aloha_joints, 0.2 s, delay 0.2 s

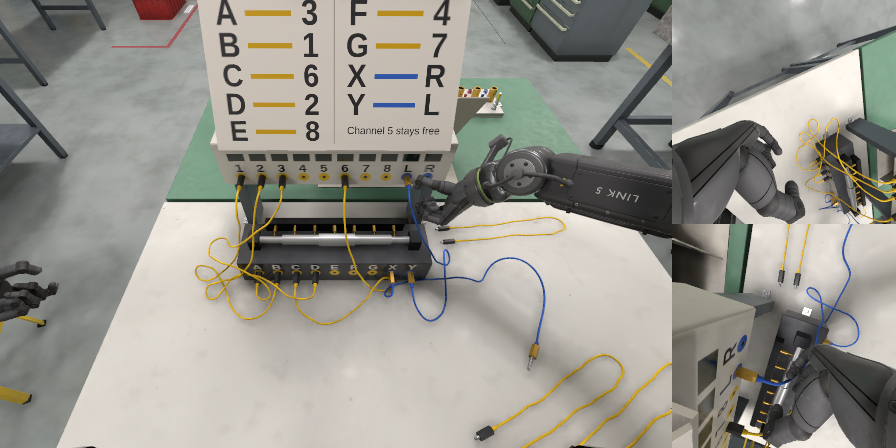R joints 85 59 -104 103 -74 36 -33, 540 -149 225, 41 88 -23, -12 -19 -97, 23, tips 14 15 91, 14 64 91, 6 36 62, -8 34 55, -18 33 47. L joints 105 108 -120 97 -51 68 -95, 356 442 239, 36 -92 -16, 0 -18 98, 23, tips 14 -15 91, 14 -64 92, 6 -37 62, -8 -34 55, -18 -33 50. Torso joints 865. Base. Head 0 53. Camera 127 1 678, 61 0 -80, 0 -100 0
[1.824, 1.878, -2.092, 1.692, -0.885, 1.188, -1.659, 0.29, 0.014, -0.015, 0.091, 0.014, -0.064, 0.092, 0.006, -0.037, 0.062, -0.008, -0.034, 0.055, -0.018, -0.033, 0.050, 1.482, 1.027, -1.822, 1.797, -1.296, 0.636, -0.572, 0.28, 0.014, 0.015, 0.091, 0.014, 0.064, 0.091, 0.006, 0.036, 0.062, -0.008, 0.034, 0.055, -0.018, 0.033, 0.047, 0.865, 0.000, 0.000, 0.000, -0.002, 0.919]

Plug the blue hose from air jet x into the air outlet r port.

[1.824, 1.875, -2.094, 1.690, -0.884, 1.187, -1.659, 0.29, 0.013, -0.014, 0.091, 0.014, -0.064, 0.091, 0.006, -0.037, 0.062, -0.009, -0.034, 0.054, -0.018, -0.033, 0.050, 1.471, 1.200, -1.699, 1.884, -1.060, 0.601, -0.576, 0.29, 0.013, 0.015, 0.090, 0.013, 0.064, 0.091, 0.006, 0.036, 0.062, -0.009, 0.033, 0.056, -0.018, 0.033, 0.049, 0.865, 0.000, 0.000, 0.000, -0.002, 0.918]
